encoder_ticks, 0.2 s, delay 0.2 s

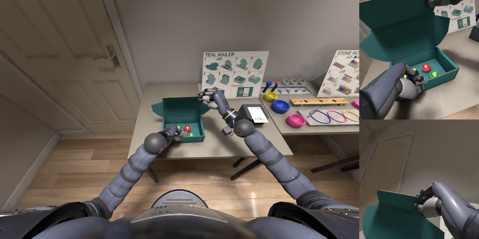R joints 10 39 -26 118 53 -3 11, 534 -93 228, 55 74 -39, 54 3 84, 0, tips 18 43 123, 24 56 127, 4 51 124, -10 41 57, -22 41 52. L joints 6 12 -39 126 0 -80 56, 419 -3 57, 3 -42 -91, -100 -7 0, 0, tips 16 -40 124, 26 -52 125, 9 -53 124, -10 -40 57, -21 -40 52. Torso joints 702. Base. Head 0 53. Camera 123 0 605, 61 0 -80, 0 -100 0
2159,2492,1754,3386,2653,2011,2173,0,18,43,123,24,56,127,4,51,124,-10,41,57,-22,41,52,2115,2186,1603,3479,2052,1133,2687,0,16,-40,124,26,-52,125,9,-53,124,-10,-40,57,-21,-40,52,702,0,0,2048,2048,2648

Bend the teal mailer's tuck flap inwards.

2269,2548,1537,3234,2551,2366,2189,0,15,71,109,18,32,115,5,40,119,-10,43,56,-21,42,51,2117,2185,1603,3477,2056,1133,2686,1,19,-71,108,20,-38,118,5,-39,116,-10,-42,56,-21,-41,51,701,0,0,2048,2049,2648
